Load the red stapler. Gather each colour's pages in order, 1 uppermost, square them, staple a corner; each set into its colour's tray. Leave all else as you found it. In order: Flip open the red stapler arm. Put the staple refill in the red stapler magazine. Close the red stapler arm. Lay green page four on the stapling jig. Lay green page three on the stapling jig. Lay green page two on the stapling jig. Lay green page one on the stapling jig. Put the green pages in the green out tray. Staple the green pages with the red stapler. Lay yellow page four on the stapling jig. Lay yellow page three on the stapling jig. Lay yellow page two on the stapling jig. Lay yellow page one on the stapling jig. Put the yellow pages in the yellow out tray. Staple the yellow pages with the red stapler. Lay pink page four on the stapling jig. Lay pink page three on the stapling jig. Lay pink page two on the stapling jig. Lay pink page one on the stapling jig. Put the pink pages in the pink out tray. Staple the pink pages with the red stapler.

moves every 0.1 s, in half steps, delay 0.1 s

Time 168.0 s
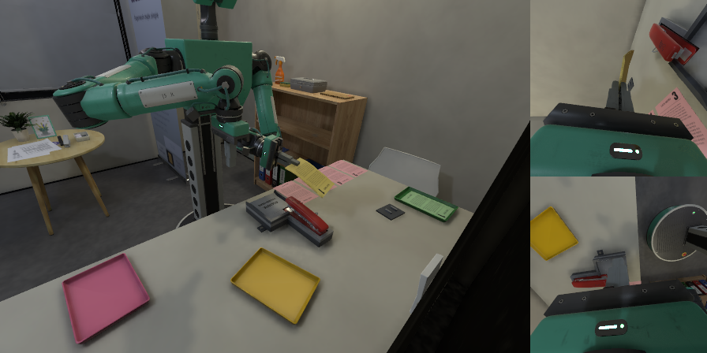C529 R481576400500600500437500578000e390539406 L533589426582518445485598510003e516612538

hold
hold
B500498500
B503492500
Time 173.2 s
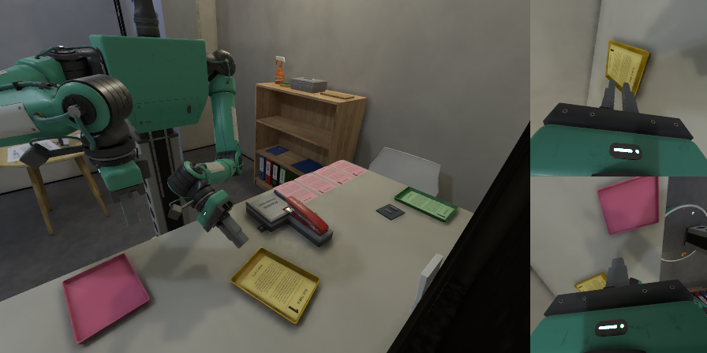C529 R442576338500600500437500578000e352539344 L490602359572549451459587527014e470610470

L480418518492500486500e534482483
L492450509495500491500e518488487
L496476505e505494493
hold
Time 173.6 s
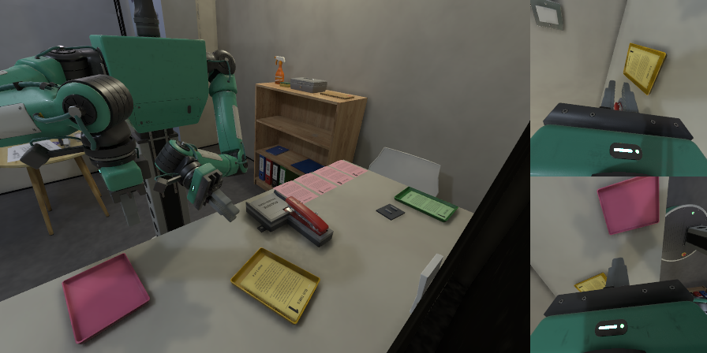C529 R442577338500600500437500578000e352539344 L487591361575543449465590524014e474608468

hold
hold
B498504503
B493514512
B486527523
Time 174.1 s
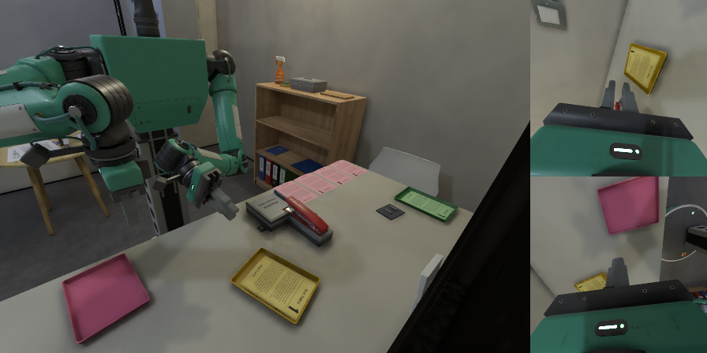C529 R443577338500600501437500577000e352539344 L488590362575543449465590524014e475608469

B480539532
B477545537
B476546538
B479540534
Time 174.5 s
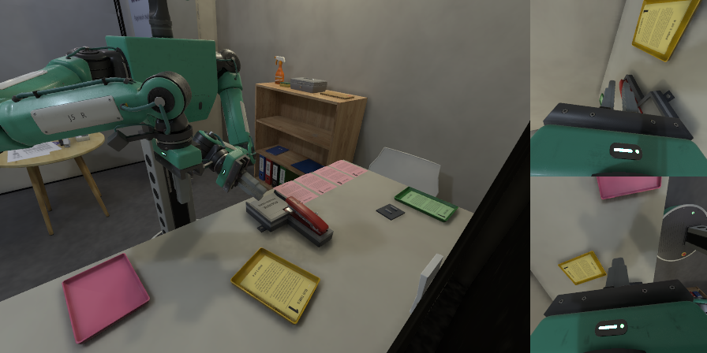C529 R464576361500600500430500571000e374539357 L507590388579543456462590520014e484608493

B484530525
B491516514
hold
hold
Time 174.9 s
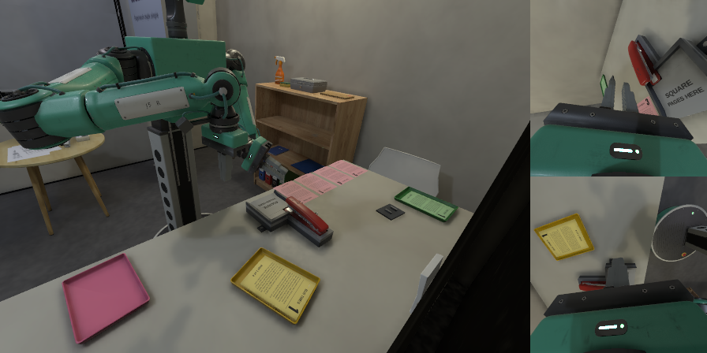C529 R480576381500600500424500566000e390539370 L521590412582543462461590517014e489608513

hold
hold
hold
hold
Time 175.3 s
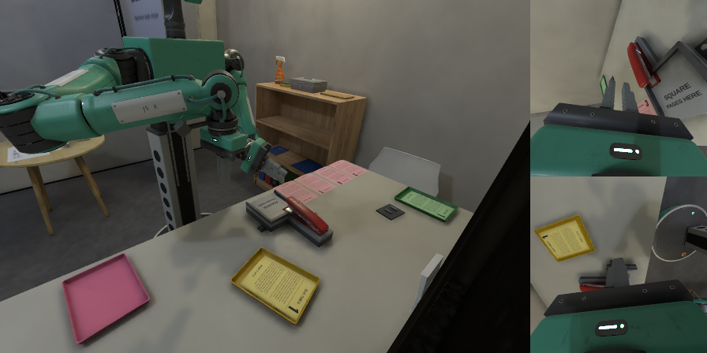C529 R480577379500600501424500566000e390539369 L520591409582543463461590517014e489608513

hold
hold
hold
hold
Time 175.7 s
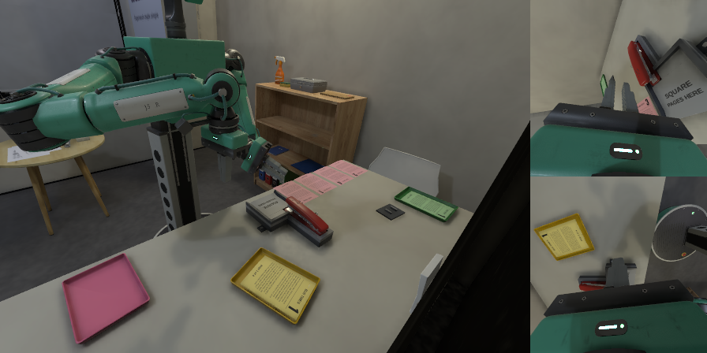C529 R480577380500600500424500565000e390539369 L520590410582543463461590517014e489608513

Le524490498
L499498503e563474496
Le587458494
Le590448492
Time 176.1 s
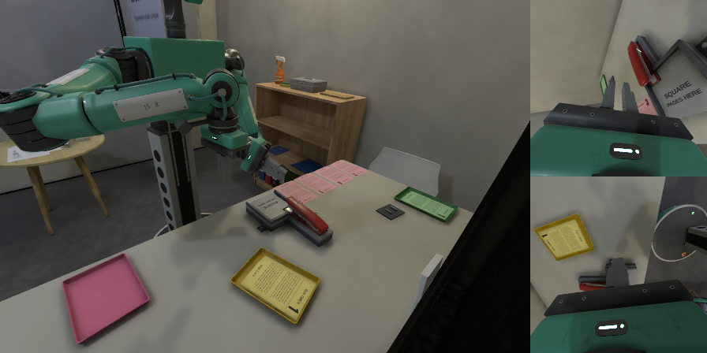C529 R480576380500600500424500565000e390539369 L520590410583542463461591517014e496605513

Le582444490
Le576438488
Le570434485
L499496503e566428483
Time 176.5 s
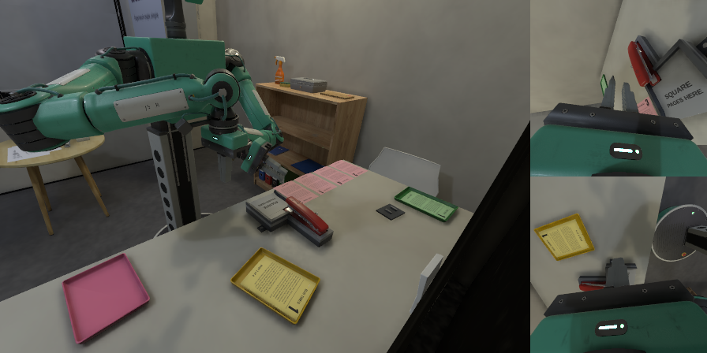C529 R480576380500600500424500565000e390539369 L520590410583542463462591517014e514593511

Le556426481
L499498503e551422480
Le545420479
L499498503e538418478
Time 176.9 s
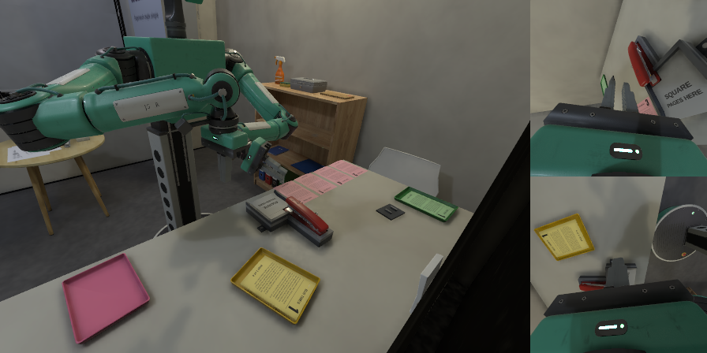C529 R480576380500600500424500565000e390539369 L520590410583542463462591517014e527576507

Le531416478
Le524416477
Le513432479
hold
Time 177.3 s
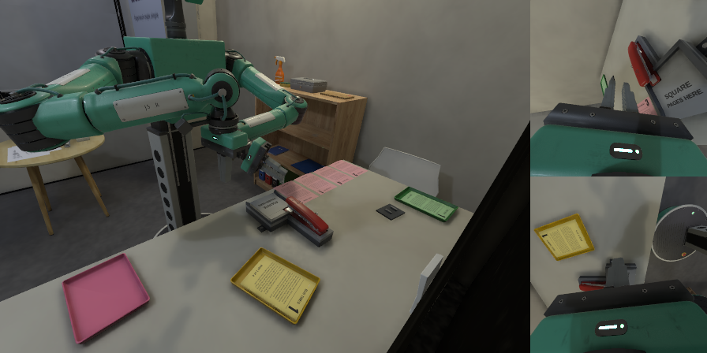C529 R480576380500600500424500565000e390539369 L520590410583542463462591517014e534558502

hold
hold
L501498506501502502526
L510498522501508502500e523490524
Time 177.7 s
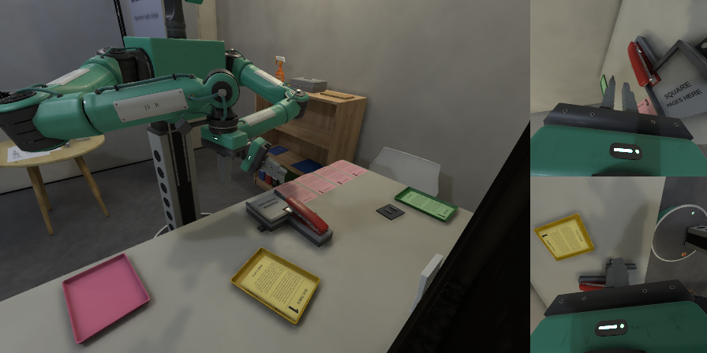C529 R480577380500600500424500565000e390539369 L520590410583542463461591517014e535554500

L520498544502516503500
L536498574504528507500
L547498598505536509500
L555496611508540509500e583460664
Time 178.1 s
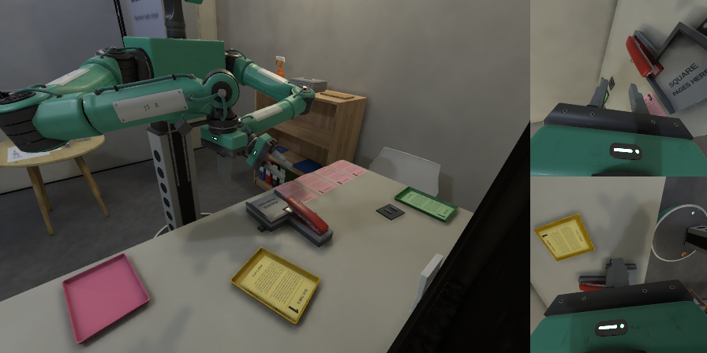C529 R480577379500600500424500565000e390539369 L525591419576546454461589524040e545551513

L551500613508540509500e569450677
L549506613507534508500
L547518614506524506540
L545528615502514503540
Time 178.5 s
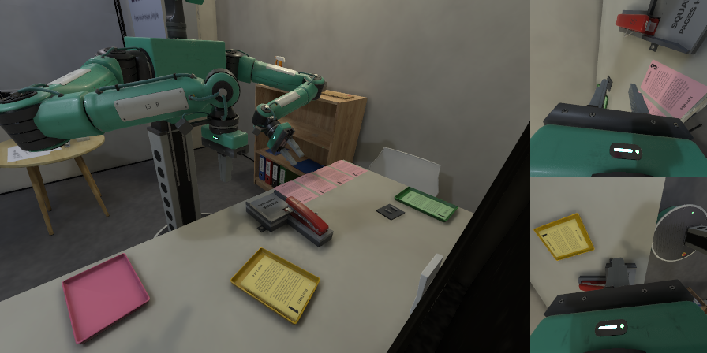C529 R480576380500600500424500565000e389539369 L537591444557553437464585540040e560542551

L545538615500504500540e490496639
L546544616500500500525e480494634
L545544615e469494631
L545544615e460494627
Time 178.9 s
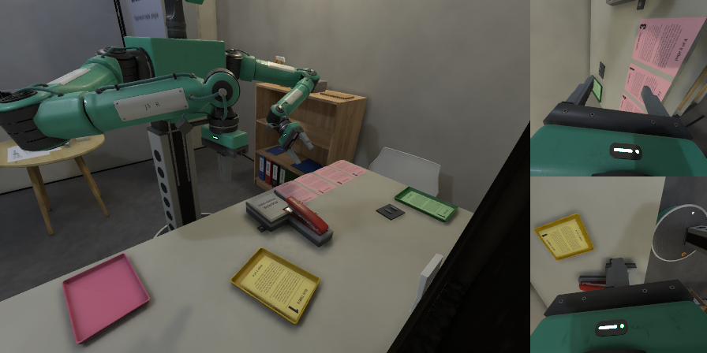C529 R480576380500600500424500565000e389539369 L547599469552555434466584543090e559541584

L540542611e456488615
L538540594e460488590
L533536566e470494556
L530536536e486500524
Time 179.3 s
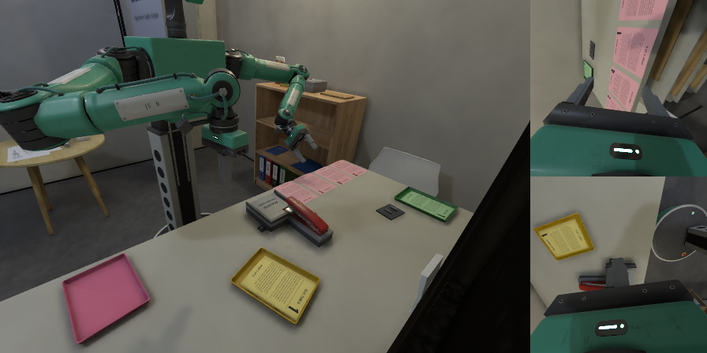C529 R480576380500600500424500565000e390539369 L557609492552555434465584542090e549538610

L525530511
L522528499
L521528497
L520528498
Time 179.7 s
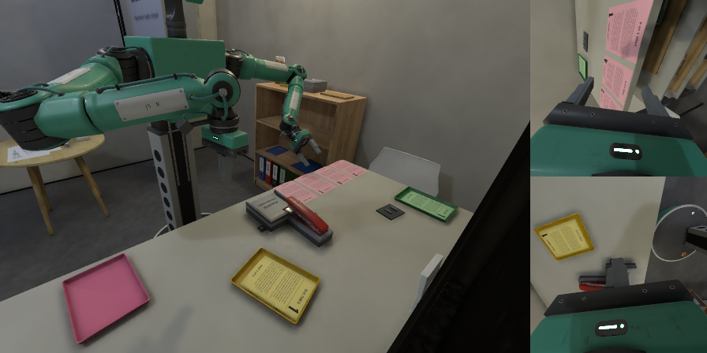C529 R480576380500600500424500565000e390539369 L563616497552555434465584543090e548539613

L520528498
L520528498
L518528499
L518526499
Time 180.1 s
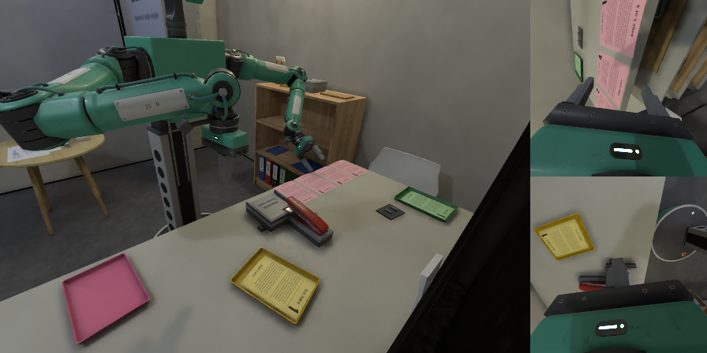C529 R480576380500600500424500565000e390539369 L568623496552555434465584542090e549542610

L518526499
L513520499
L509510499
L504504500
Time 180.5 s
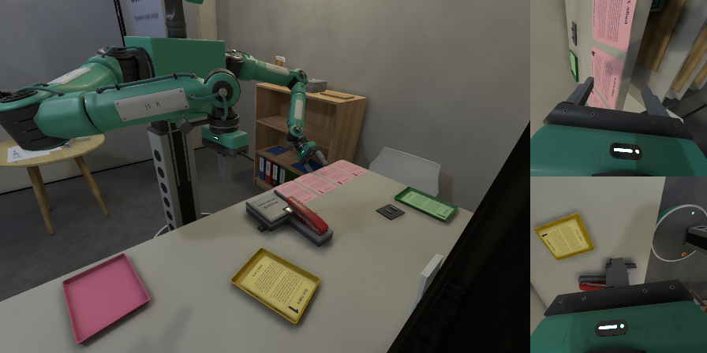C529 R480576380500600500424500565000e390539369 L572629496552555434465584542090e549545608

hold
hold
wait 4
L496496500
hold
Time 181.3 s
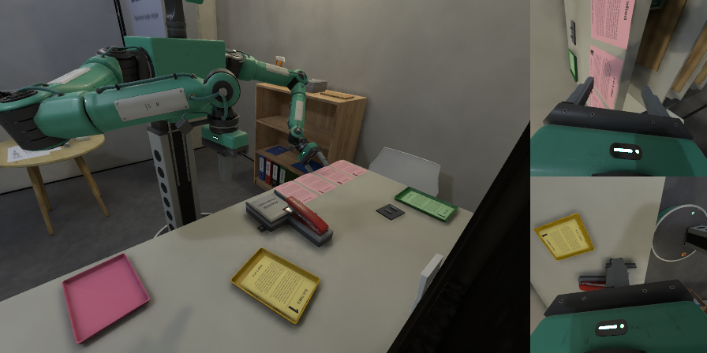C529 R480576380500600500424500565000e390539369 L573630496552555435465584542090e549545607

hold
hold
L502518496500498500500
L506538494499496498500e511520471
L504538495e509520472
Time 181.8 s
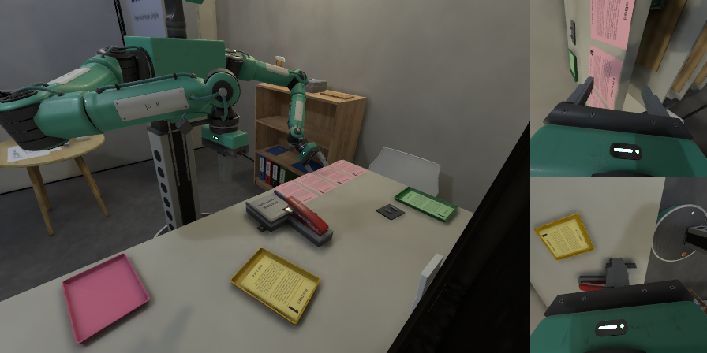C529 R480576380500600500424500565000e390539369 L573631495552555435465584542090e550546606

L501526497e503518485
L488514511
L477504525
L474504531
